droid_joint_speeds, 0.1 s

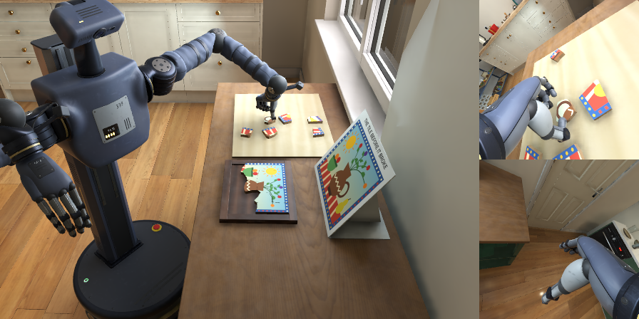R joints 108 78 -68 125 -91 95 -134, 420 -321 313, 0 0 -100, 100 0 0, 96, tips 15 -12 123, 21 106 124, 4 106 125, -13 107 122, -28 104 102. L joints 65 100 -84 102 72 -103 150, 248 633 35, 0 0 -100, 84 -55 0, 30, tips 16 -16 107, 16 -78 108, 6 -43 74, -10 -40 66, -22 -39 60. Torso joints 593. Base. Camera 1071 -532 891, -51 60 -61, 77 64 -1

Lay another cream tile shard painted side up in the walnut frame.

[0.00, 0.00, 0.00, 0.00, 0.00, 0.00, 0.00, 0.00, 0.000, 0.000, 0.000, 0.000, 0.000, 0.000, 0.000, 0.000, 0.000, 0.000, 0.000, 0.000, 0.000, 0.000, 0.000, -0.08, -0.04, -0.08, 0.01, -0.09, 0.18, -0.03, 0.68, 0.000, 0.000, 0.000, 0.000, 0.000, 0.000, 0.000, 0.000, 0.000, 0.000, 0.000, 0.000, 0.000, 0.000, 0.000, 0.000, 0.000, 0.000, 0.00]
